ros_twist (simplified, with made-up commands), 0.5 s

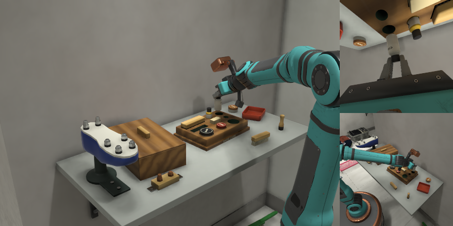R 659 -65 130, 80 13 -58, -16 99 0, 20. Camera -588 659 640, 86 -34 -38, -38 -92 -2

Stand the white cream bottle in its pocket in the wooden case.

twist: {linear: {x: -0.002, y: -0.001, z: -0.015}, angular: {x: 0.00, y: 0.00, z: 0.00}}
gripper: {position: 0.013}
